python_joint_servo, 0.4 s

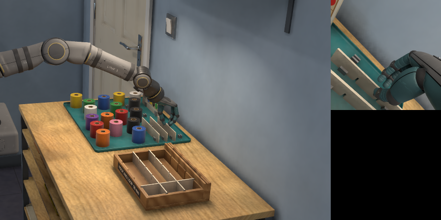R joints -3 67 -17 48 31 28 -21, 723 -29 50, 5 0 -100, 100 0 5, 10, tips 13 27 104, 18 51 105, 3 50 105. Torso joints 574. Base. Camera -74 -1741 803, 39 85 -35, 92 -39 7
arm.servo_j([-0.052, 1.174, -0.294, 0.836, 0.542, 0.491, -0.362])
arm.gripper.move(0.010)
arm.move_thumb(0.013, 0.027, 0.104)
arm.move_index(0.018, 0.051, 0.105)
arm.move_middle(0.003, 0.050, 0.105)
torso.move(0.574)
base.move(0.000, 0.000, 0.000)

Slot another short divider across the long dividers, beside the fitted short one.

arm.servo_j([-0.046, 1.199, -0.282, 0.834, 0.546, 0.465, -0.372])
arm.gripper.move(0.000)
arm.move_thumb(0.013, 0.032, 0.104)
arm.move_index(0.018, 0.043, 0.105)
arm.move_middle(0.003, 0.042, 0.105)
